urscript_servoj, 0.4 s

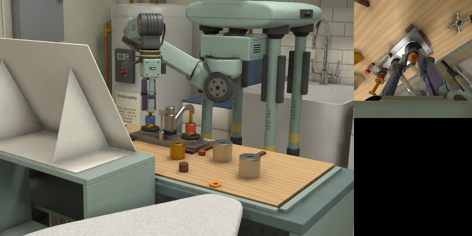R joints 76 114 -66 120 -57 96 92, 579 -47 116, 0 0 -100, -65 -76 1, 26. Torso joints 574. Camera 1732 893 412, -79 -57 -22, -59 81 2
servoj([1.3313, 1.9965, -1.1558, 2.1028, -0.9933, 1.6835, 1.5987])
rq_move(201)
set_torso([0.574])

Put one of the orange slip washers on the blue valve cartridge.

servoj([1.3325, 1.9861, -1.1755, 2.1221, -1.0118, 1.6650, 1.6036])
rq_move(207)
